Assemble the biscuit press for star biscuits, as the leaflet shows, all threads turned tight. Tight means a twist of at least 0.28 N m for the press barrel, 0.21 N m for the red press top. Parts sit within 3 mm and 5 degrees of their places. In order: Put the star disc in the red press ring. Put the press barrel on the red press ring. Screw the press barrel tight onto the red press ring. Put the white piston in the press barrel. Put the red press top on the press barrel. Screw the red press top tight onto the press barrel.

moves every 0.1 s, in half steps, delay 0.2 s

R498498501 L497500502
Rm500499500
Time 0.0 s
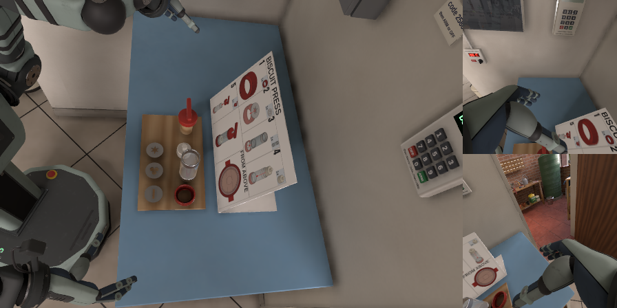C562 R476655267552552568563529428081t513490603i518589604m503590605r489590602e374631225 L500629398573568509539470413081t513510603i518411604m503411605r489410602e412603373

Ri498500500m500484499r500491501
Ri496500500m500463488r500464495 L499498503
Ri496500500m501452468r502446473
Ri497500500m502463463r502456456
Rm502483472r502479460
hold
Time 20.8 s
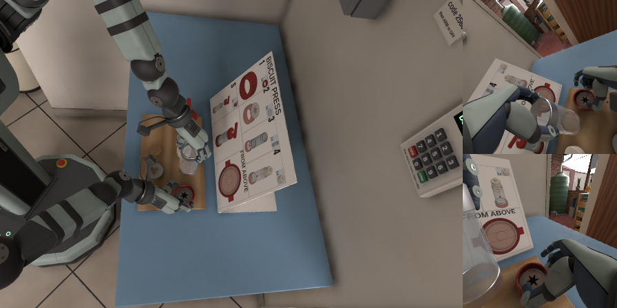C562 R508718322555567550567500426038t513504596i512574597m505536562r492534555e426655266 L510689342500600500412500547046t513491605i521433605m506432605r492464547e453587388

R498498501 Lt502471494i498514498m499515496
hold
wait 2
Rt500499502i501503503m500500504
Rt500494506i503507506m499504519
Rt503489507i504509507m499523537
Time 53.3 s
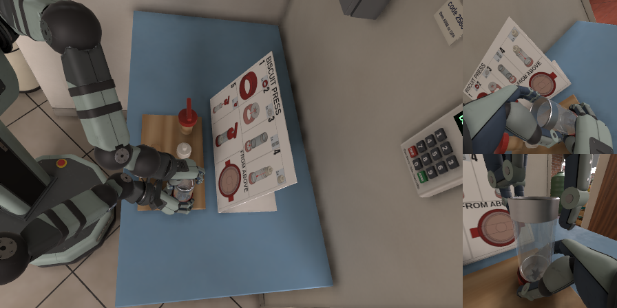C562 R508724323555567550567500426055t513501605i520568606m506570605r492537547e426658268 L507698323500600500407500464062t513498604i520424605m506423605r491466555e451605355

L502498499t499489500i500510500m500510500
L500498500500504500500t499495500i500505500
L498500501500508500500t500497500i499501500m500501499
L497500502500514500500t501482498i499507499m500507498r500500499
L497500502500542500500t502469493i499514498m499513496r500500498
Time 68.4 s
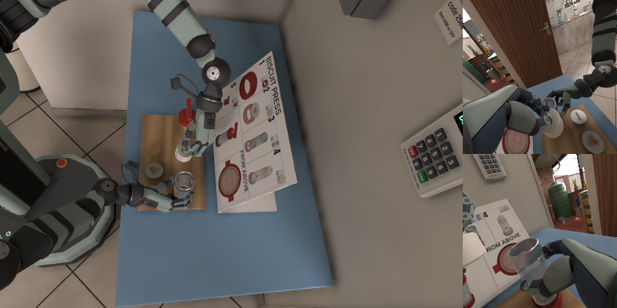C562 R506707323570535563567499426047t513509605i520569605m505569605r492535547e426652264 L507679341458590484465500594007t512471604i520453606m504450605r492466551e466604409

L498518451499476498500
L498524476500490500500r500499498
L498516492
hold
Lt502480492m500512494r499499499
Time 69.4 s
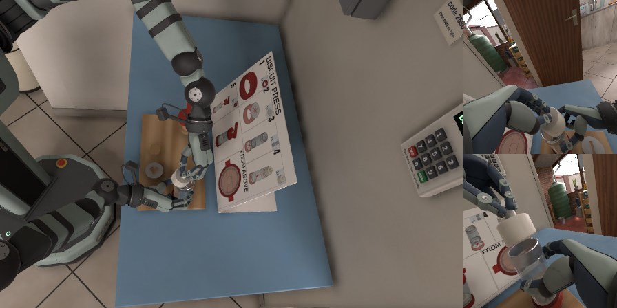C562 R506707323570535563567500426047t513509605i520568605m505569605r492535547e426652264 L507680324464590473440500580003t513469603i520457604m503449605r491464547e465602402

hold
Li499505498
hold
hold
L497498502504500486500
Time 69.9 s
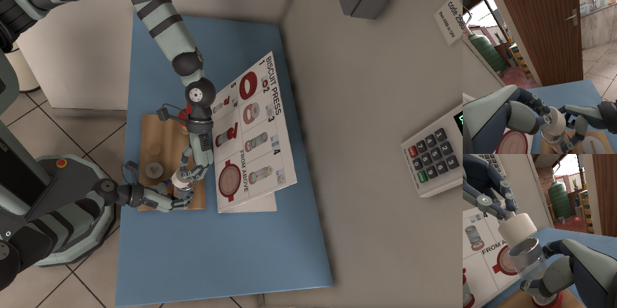C562 R506707323570535563567500426047t513509605i520568605m505569605r492535547e426652264 L508680324464590473440500580005t512470604i519457604m504449606r491464547e465602402

L497498502507500476500
L496498500508500473500
L496498500508498473500
L496498500506500478500
L497500502506500485500
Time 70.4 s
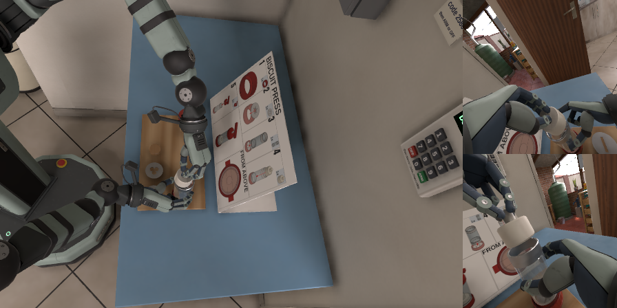C562 R506707323570535563567500426047t513509605i520568605m505569605r492535547e426652264 L508680325480595478441507580005t512470604i520457604m504449606r491464547e463598400

L497500499502500492500t501486495m501513493
hold
hold
Lt502487496i498504499m499512494
Lt503487496i499502499m498514493
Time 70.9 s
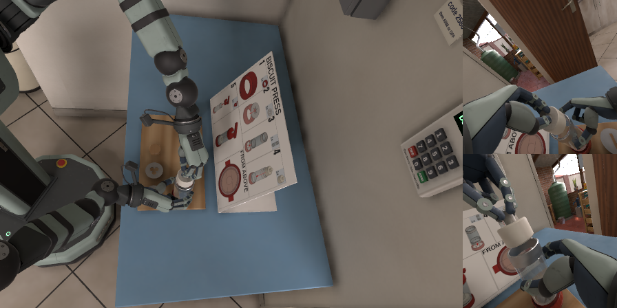C562 R506707323570535563567500426047t513509605i520568605m505569605r492535547e426652264 L508680325490598480442510581005t511470604i520457604m506448606r491464547e460594399

hold
L498500501502500499500
L497502499506500494500
L496502497510500492500
L495504498509500495500
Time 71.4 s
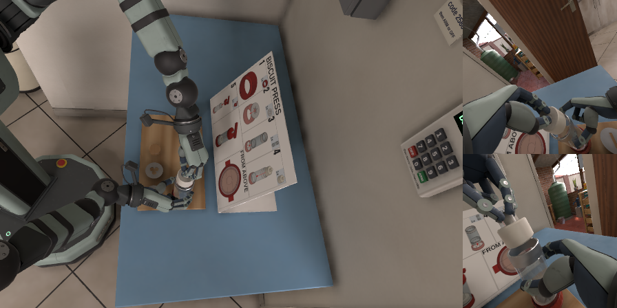C562 R506707323570535563567500426047t513509605i520568605m505569605r492535547e426652264 L508681325490598481442509581005t511470604i520458604m506448606r491464547e460594398

L497506499t504487496i499502500
L498510501502500499500
L498512501
L497512499
L497512499
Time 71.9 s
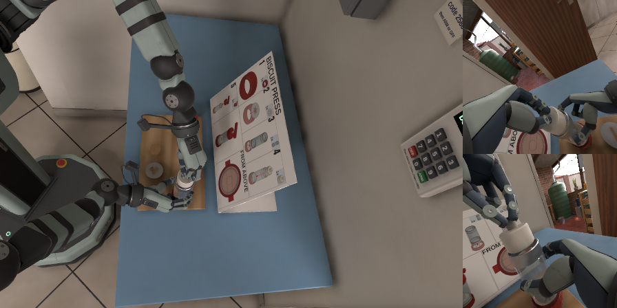C562 R506707323570535563567500426047t513509605i520568605m505569605r492535547e426652264 L508683325493599486442507581004t512470604i520458605m505448606r491464547e460593395

hold
L498502501
hold
hold
Li499501499m499515492
hold
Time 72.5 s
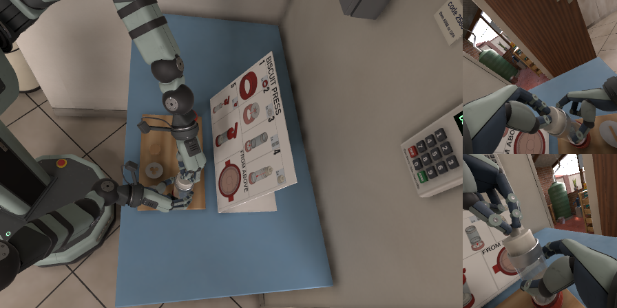C562 R506707323570535563567500426047t513509605i520568605m505569605r492535547e426652264 L507685325493599487442507581004t512470604i520458605m505448606r491464547e460595395

L497502499t502490497m499511495
L499512498t500497499i500501500m500504499
L499522498t500501500i500500501m501500500
L498522501i500499500m501499500
L497518502t500501500
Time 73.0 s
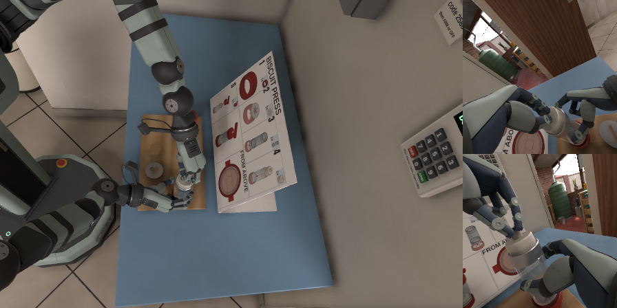C562 R506707323570535563567500426047t513509605i520568605m505569605r492535547e426652264 L508687325493599486442507581005t512470604i520458605m505447606r491464547e461595394

L498508501i500498500m500499500
Lt500503499i500496500m500497499
L498496501t500506500i500489500m500493499r500501502
L498490501t500507500i501484500m500493499r501502505
L498478501i501483500m500496500r501502506
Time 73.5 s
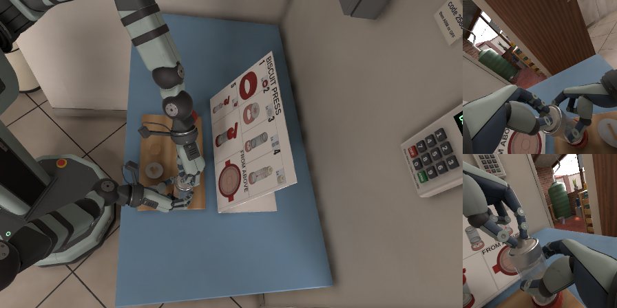C562 R506707323570535563567500426047t513509605i520569605m505569605r492535547e426652264 L507690325493599486442507581009t512472604i520456605m506445606r491464547e462598393

Rt501537489i498481497m500482496r500501499 L497468504500498500500i500493500m500501500
L497468515502492499500i500500501r500500504
L496478534503482501500m500503500
L495496560504470500500
L496508580506460499500
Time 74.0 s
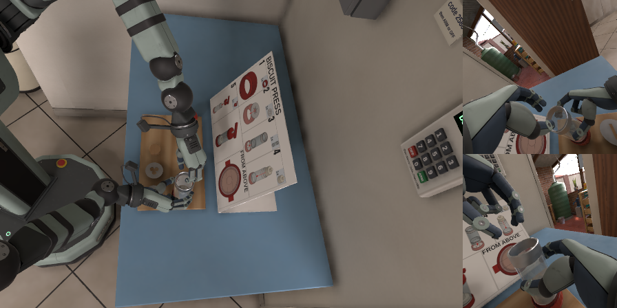C562 R506707323570535563567500426047t513509605i520569605m506569605r492536547e426652264 L508685326494599487440507580026t512479604i520440605m506441605r492466554e460594395

L498512591507456501500e484484534
L498514595507454501500
L496514596507452501500
L495512594509452500500
L496512591509454500500
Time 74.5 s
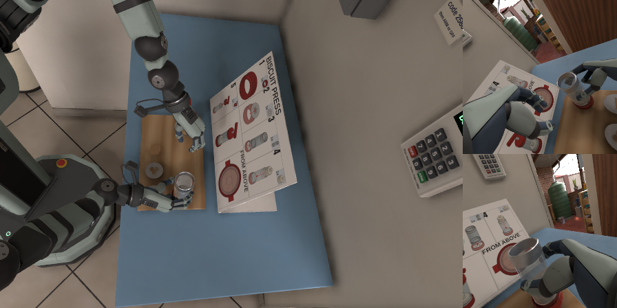C562 R506707323570535563567500426047t513510605i520569605m506569605r492536546e426652264 L507686348498600490415503553024t512479604i520442606m506442605r492466555e454588404

L499514592507454501500
L499512585507458501500
L497510577507462501500
L497508557506470499500
L497504536504480500500
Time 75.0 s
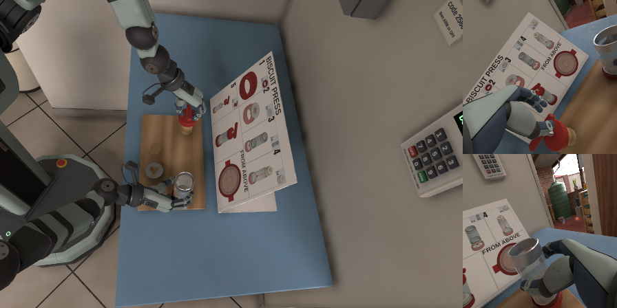C562 R506707323570535563567500426047t513510605i520569605m506569605r492536546e426652264 L507690376500600498400500509024t512479604i520442606m506442605r492466555e451585407

L497502520
hold
L497500499500500500500
hold
L499498498
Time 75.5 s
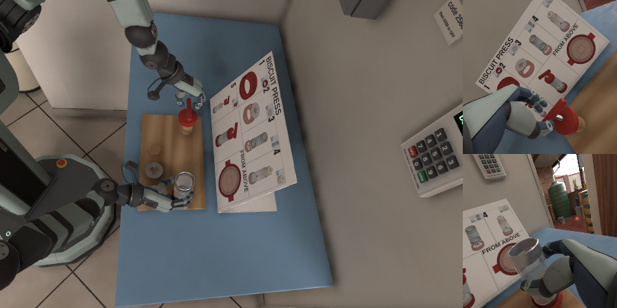C562 R506707323570535563567500426047t513510605i520569605m506569605r492536546e426652264 L507692383500600500400500496024t512479604i520442606m506442605r492466555e451584407

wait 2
Lt500503501i500496501m500498501r500500501
Lt500512502i499485502m499490502r500502511
Lt500523501i498478501m499481502r499494532
Lt501527498i498474497m498475500r497463545
Lt501521497m498480499r498448536
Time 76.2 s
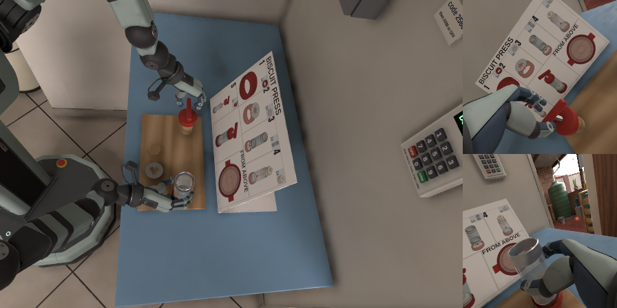C562 R506707323570535563567500426047t513510605i520569605m506569605r492536546e426652264 L507692383500600500400500496038t512486606i520433607m505437607r492468562e451584407

Li499490497m499485497r499455516
Lm500493498r500478501
Lm500496499r500487498
L497502499t500499500i500506501m500502500r500497499
L498522497t500495501i500508501m500506500r500502499
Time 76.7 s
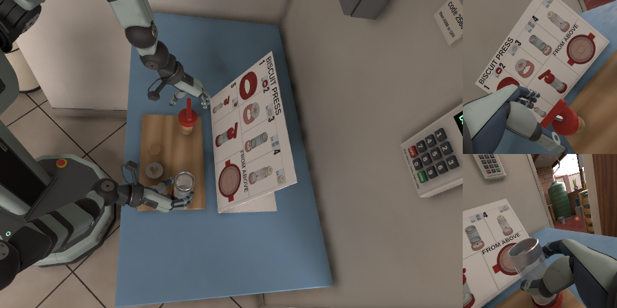C562 R506707323570535563567500426047t513510605i520569605m506569605r492536546e426652264 L507692383500600500400500496081t513510603i518411604m504411605r489417603e451584407

L499542494t499494501r500503499
L499550494t499494501m500505500r500503500
L500548496t500491502i500504501m500501501
L499542498500498500500t500498500i500500501m500502500
L497536499i500499500m500501500r500501500
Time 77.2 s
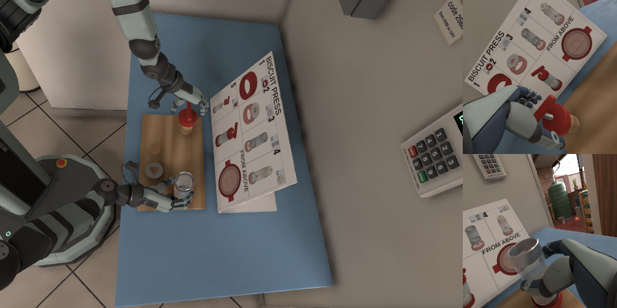C562 R506707323570535563567500426047t513510605i520569605m506569605r492536546e426652264 L507701382500600500400500496074t512504604i518419605m504417605r489417602e456589405

L497522499500500500500
hold
L498500501
hold
hold
hold
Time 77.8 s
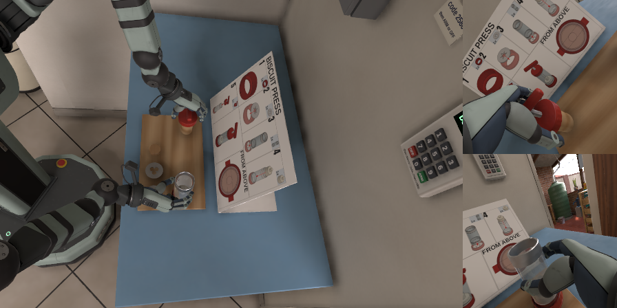C562 R506707323570535563567500426047t513510605i520569605m506569605r492536546e426652264 L507707382500600500400500496072t513503604i518418605m504418605r490418602e461595402

L497498499t500496500i500504500m500504500r500503500
L495496498t500492500i500508500m500507500r500506500
Lt500490500i500510500m500510500r500509500
L497500499t500489500i500511500m500511500r500511500
Lt500495500i500506500m500505500r500506500
Lt500493500i500503500m500501500r500504500
Lt501478498i499510500m500504499r500502500
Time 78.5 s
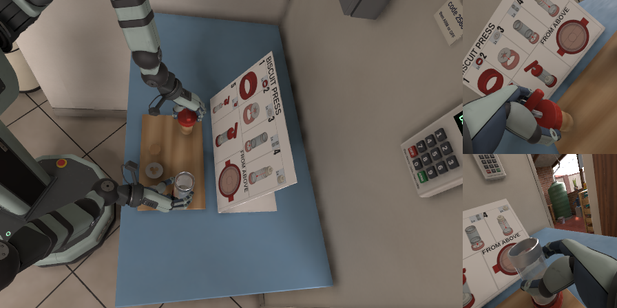C562 R506707323570535563567500426047t513510605i520569605m506569605r492536546e426652264 L507707382500600500400500496055t513495604i518427605m504427605r490427602e461595402

Lt502465493i499518498m500509498
Lt502463491i499520497m500511498
L500496500t502463491i499522497m500513498r500506499
L498474501t502464491
L498448501500502500500
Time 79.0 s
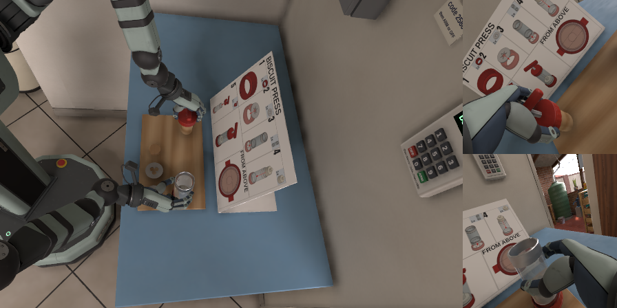C562 R506707323570535563567500426047t513510605i520569605m506569605r492536546e426652264 L507707382500600500400500496052t513492604i518428605m503426605r489430602e461595402

L497416499500510500500e453450535
L496394497500516500500e437442547
L497384486500520500500t501466491i499520497m501512498
L498390467500522500500t501467492
L499422428502522499500t500468493i500519498m501511499
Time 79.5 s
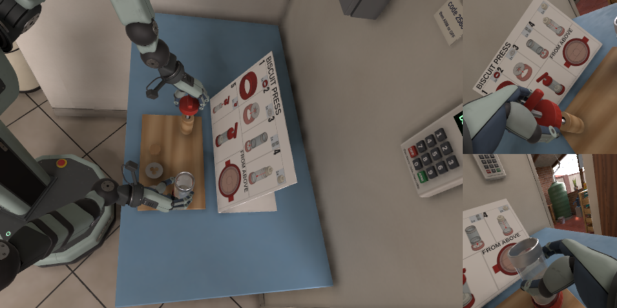C562 R506707323570535563567500426047t513510605i520569605m506569605r492536546e426652264 L507688382500600500400500504052t513492605i518428605m503427605r489432602e450584409

L501458394502520499500
Rt503536489 L501484378500520500500t500469494i500518498r501504500
L501496374500522500500
L500500376500520500500t500470494
L500498376500520500500
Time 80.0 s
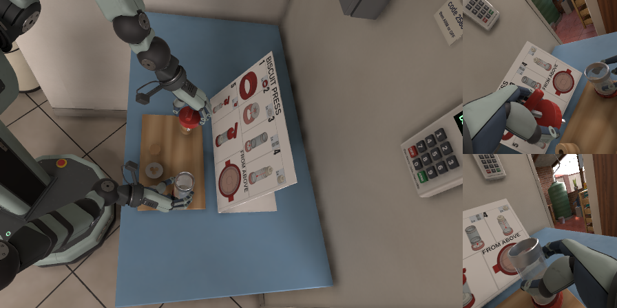C562 R506707323570535563567500426047t513510605i520569605m506569605r492536546e426652264 L507673357500600500403500524052t513493605i518429605m503427605r489432602e442577401

L498502382500522500500
L498512394499522498500t501469493
L499540432499522498500
L500566470500520500500
L500566496498512501500
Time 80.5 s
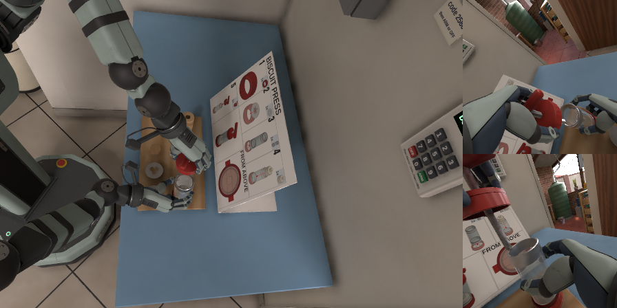C562 R506707323570535563567500426047t514510604i520569605m506569605r492536546e426652264 L507675328500600500409500541052t512493605i519429605m503427605r489432602e446583381

L499548503
L497526504
hold
L498500501
hold
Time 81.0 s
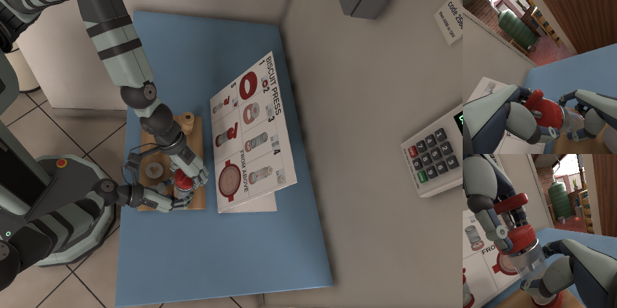C562 R506707323570535563567500426047t514510604i520569605m506569605r492536546e426652264 L508689324500600500413500550052t512493604i519429605m503427605r489432602e453591377

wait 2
L496500497
L497502495
L497506495500502500500
L496506497500504500500
L498506501500508500500
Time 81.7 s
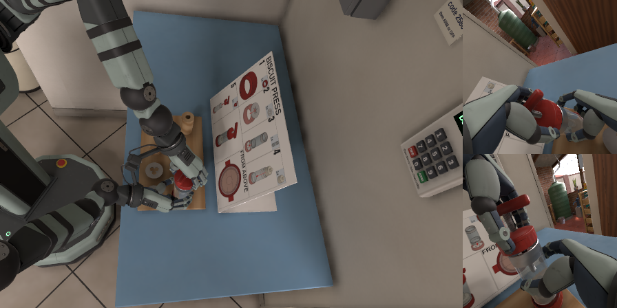C562 R506707323570535563567500426047t514510604i520569605m506569605r492536546e426652264 L507689323500600500413500550052t512493604i519429605m503427605r489432602e453591376

L498508501500512500500
L498508501500518500500
L498508501500522500500
L498506501499528498500
L497502499499538498500
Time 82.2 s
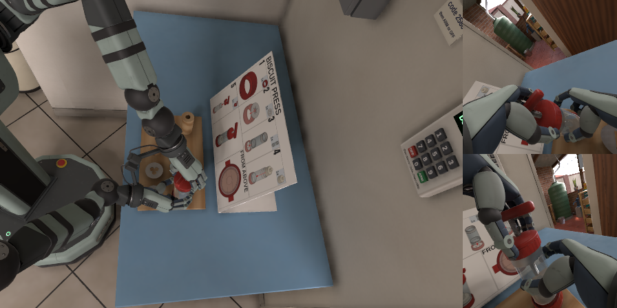C562 R506707323570535563567500426047t514510604i520569605m506569605r492536546e426652264 L507692323499600500419499558052t512493604i519429605m503427605r489432602e455593377

L496500500500558500500
L496500500501578502500
L496500500501588502500t502469494i498517498
L496500500498590501500
L496500500498590501500
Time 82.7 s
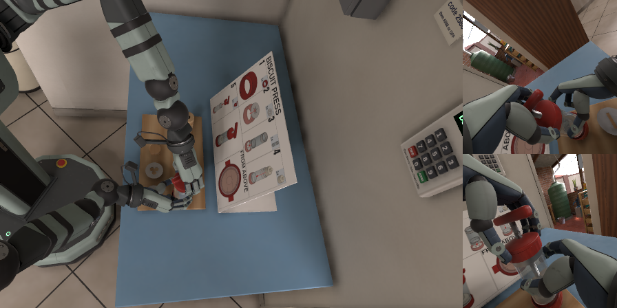C562 R506707323570535563567500426047t514510604i520569605m506569606r492536546e426652264 L507693323500600501447499585052t512493604i518429605m503427605r489432602e460596384

L496500500500584500500
L496500500500554500500
L495500498500520500500m502509499
hold
hold
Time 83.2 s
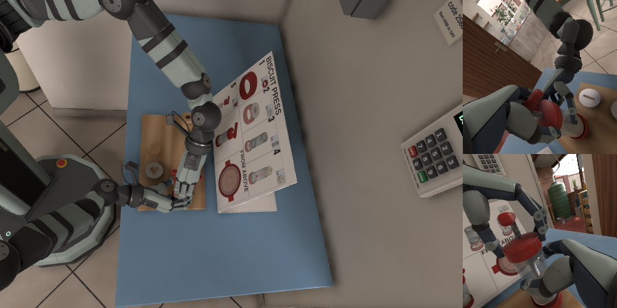C562 R506707323570535563567500426047t514510604i520569605m506569606r492536546e426652264 L507693324500600501524499597052t514494605i517429605m503428605r489433602e467608384

L496498497t499476497i499513499m501507499
Lt499492500i500504500m500502500r500501500
Lt500501500i500499500m499500500r500499500
L496496497m500499500
L496494497i500499500m500498500r500498500
L497490499498500501500t500499500i500498500r500498500
L500478500486500503500t500501500i500497500m500496500r500496500
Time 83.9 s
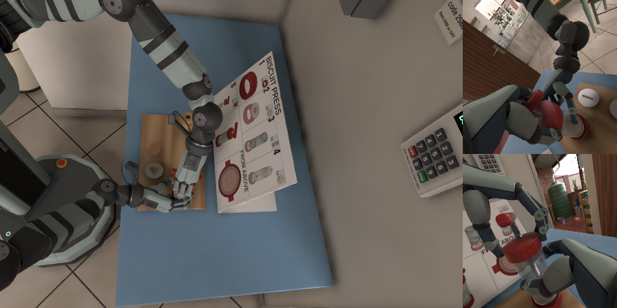C562 R506707323570535563567500426047t514510604i520569605m506569606r492536546e426652264 L507693324500600501526499597056t514497604i517428605m503428606r489433602e467608384

Rt501536489 L503462501472500507500t499505500i500493500m500494500r500491500
L508450498466500510500t499508500i500491500m500491500r500488500
L516442491462500510500t499508500i500492501m500489500r500487500
L518450483462500510500t499508499i500492499m500489499r500488500
L519462476466500510500t499504499i500494499m500493499
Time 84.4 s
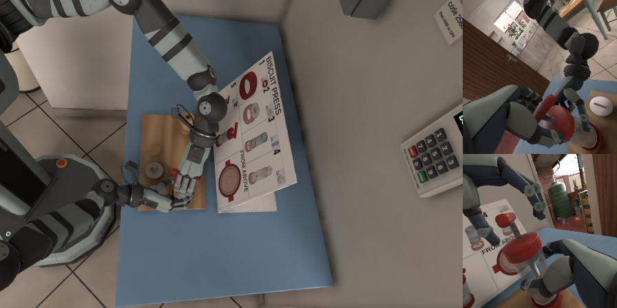C562 R506707323570535563567500426047t513510604i520569605m506569606r492536546e426652264 L508685322496598483525517595068t514502604i517422606m503421606r489424603e469610392

L511480471476500506500m500498499
L502492467486500503500m500501500
L496496463494494501500
L489498460498488501500
L474500462500484500500t500497501
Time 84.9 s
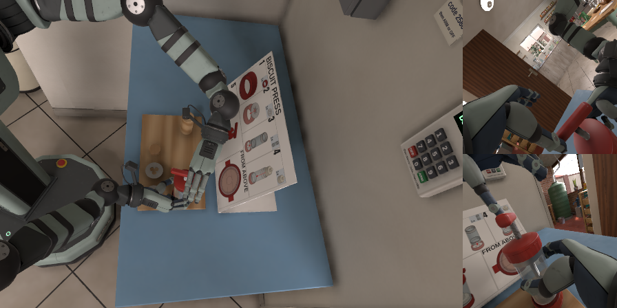C562 R506707323570535563567500426047t514510604i520569605m506569606r492536546e426652264 L512677315489590458523543587081t513510603i518412605m503411605r489412603e473622396

L464500468500480500500t500496501
L456500486500478500500t501495502
L454502507500478500500t503494502e484454525
L462502530500480500500
L476500543500480500500t504498501
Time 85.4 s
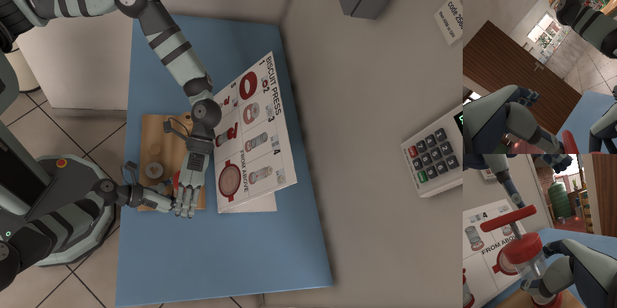C562 R506707323570535563567500426047t513510604i520569605m506569606r492536546e426652264 L506677307496590456509544590081t510510603i518412605m503412605r489412603e470612394

L496500550500478500500t504501500
L514500550500480500500t503503499
L531500540500482500500t502505498
L541500525500482500500t500507498
L539500513500486500500t498507497
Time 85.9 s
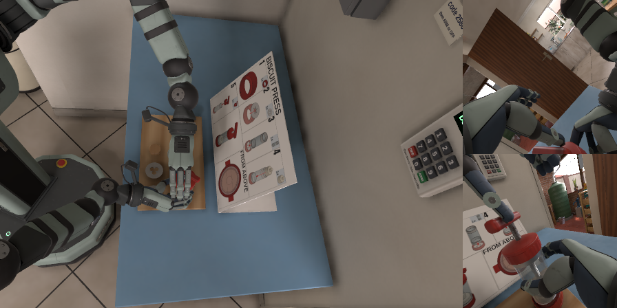C562 R506707323570535563567499426047t513510604i520569605m506569606r492536546e426652264 L503677317505590456491544589078t515503605i518412605m503412605r489412603e466604406

L529498502500490500500
L513498499t497504498
L503498498t497501500
Lt497498501
Lt496496501
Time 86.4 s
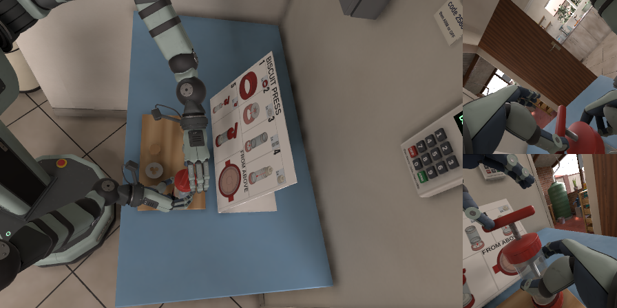C562 R506707323570535563567500426047t514510604i520569605m506569606r492536546e426652264 L512677321509590457481544588081t517509603i518412605m503412605r489412603e467605407

Lt495494501
Lt494494501
Lt494495501
Lt494496501
hold
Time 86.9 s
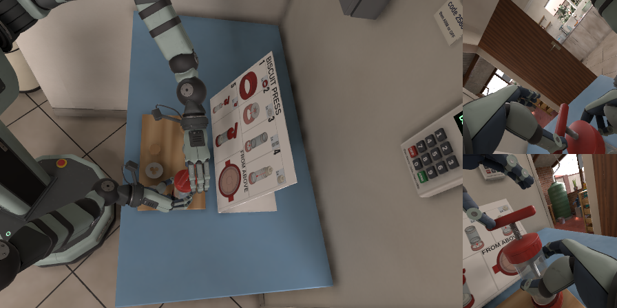C562 R506707323570535563567500426047t514510604i520569606m506569606r492536546e426652264 L512677321509590457481544588081t515507603i518412605m503412605r489412603e467605407

hold
Lt497498500
L499498498500498500500
L516498487500492500500
L533498473500484500500t498498499
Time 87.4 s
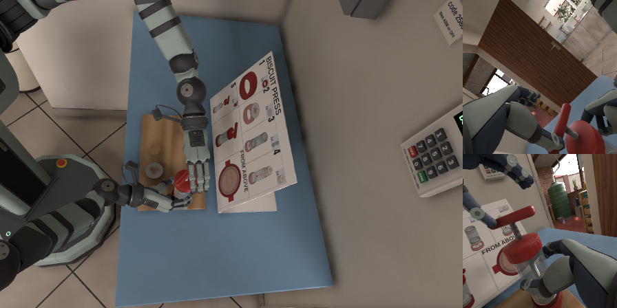C562 R506707323570535563567500426047t514510604i520569606m506569606r492536546e426652264 L512677321509590457481544588081t512506604i518412605m503412605r489412603e467605407

L530498458502480499500t498497500
L513500449501480497500t499497500
L490500453499480498500
L473500464500480500500t502497501
R499502503500498500500 L477500479500488500500t503497501
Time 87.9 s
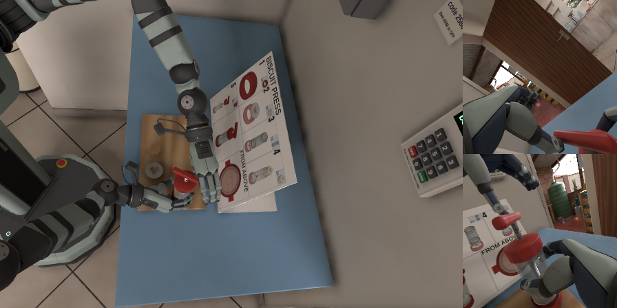C562 R506707323570535563567500426047t514510604i520569606m506569606r492536546e426652264 L518677314514590459470544585081t510507603i518412605m503412605r489412603e467605399

Lt505498501
Lt505499501
Rt500535489i499481496m498481495 Lt506500500
L496500500
R497500499 Lt505501500
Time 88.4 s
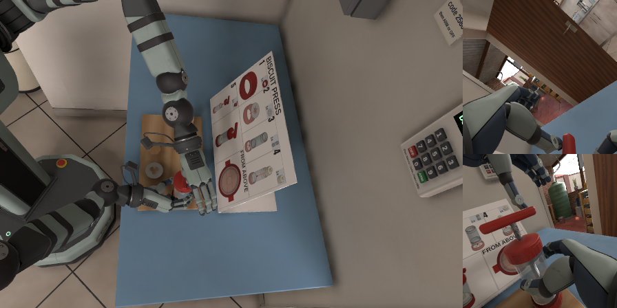C562 R506707323570535563567500426047t514510604i520569606m506569606r492536546e426652264 L515677308519590460461544581079t510504603i518412605m503412605r489412603e466603395

Ri498482497m500482496 L496498500500498500500
hold
hold
hold
hold
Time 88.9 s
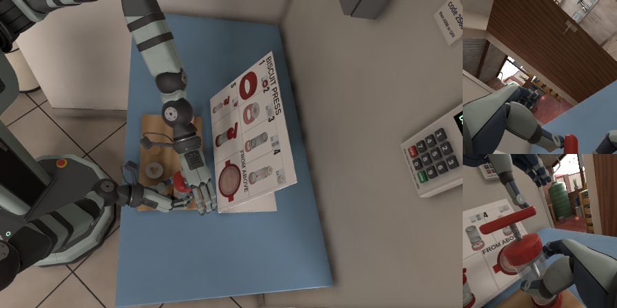C562 R506707323569535563567500426047t513509604i521568605m506569605r492536546e426652264 L514677308519590461461544581080t514504604i518412605m503412605r489412603e466603395

hold
hold
hold
hold
hold
hold
Lt502500500
Rt502535490i498483497m499483496
hold
hold
Lt501501500
hold
L497500499
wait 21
Rt503536490i497482497
hold
hold
hold
L481500504500484500500
L466500510500468500500
L463500520500464500500
L471500534500464500500
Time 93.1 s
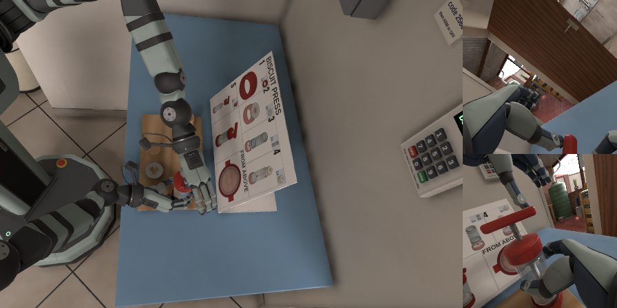C562 R506707323569535563567500426047t514509604i520569605m506569605r492536546e426652264 L513677308521590462457544579079t513503604i518412605m503412605r489412603e465601395

L485502547500464500500e486482508
L501502555500464500500e490488508
L518500554500464500500t499502499e493490499
L527498544502466499500e497494490
L519500526502478499500e500500491
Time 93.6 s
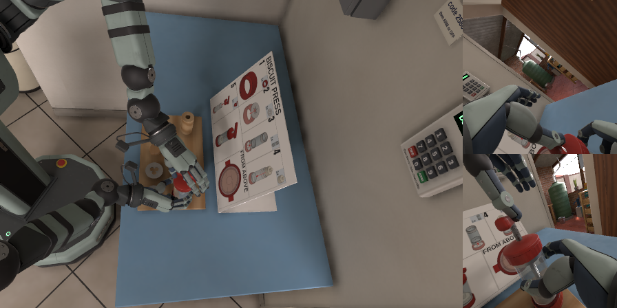C562 R506707323569535563567500426047t514509604i520569605m506569605r492536546e426652264 L508677318532590470433544560078t516503604i518412605m503412605r489412603e460595396

L508500510t496501500
Lt495500500
Lt495500500
Lt495499500
Lt495499499
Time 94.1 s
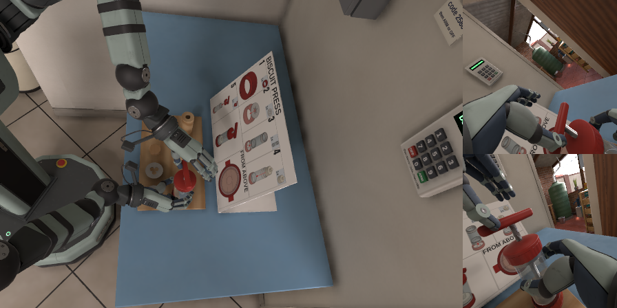C562 R506707323569535563567500426047t514509604i520569605m506569605r492536546e426652264 L513678325537590476424544548080t516505604i518412605m503412605r489412603e460594396

hold
hold
Rt501537490i499481497m499482496 Lt496499500
hold
hold
